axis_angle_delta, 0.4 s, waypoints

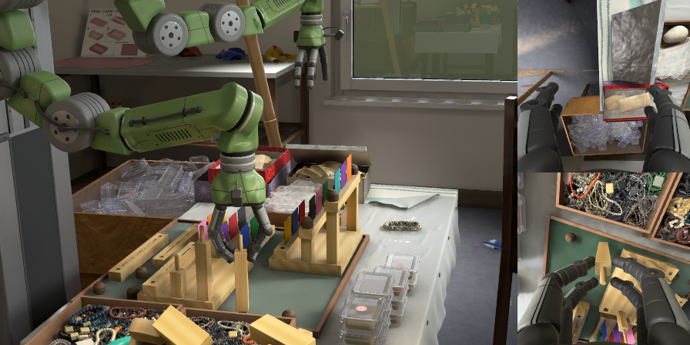R 503 -186 127, 0 0 -100, -93 -36 1, 20, tips 18 -18 146, 18 18 146, -18 18 146, -18 -17 147. L 383 668 294, 0 0 -100, 0 -100 0, 126, tips 18 74 147, 18 -74 147, -18 -74 147, -18 74 147. Base. Camera 980 -1340 621, -34 90 -27, 94 35 -3

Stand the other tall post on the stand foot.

right position: 0.0 0.1 0.0; gripper: 0.4; thumb: 0.0 0.5 -0.1; index: 0.0 -0.6 -0.2; middle: 0.0 -0.5 -0.2; ring: 0.0 0.5 -0.2
left position: 0.0 0.0 0.0; rotation: 0.66 -0.75 -0.01 0.1
base: 0.0 0.0 0.0
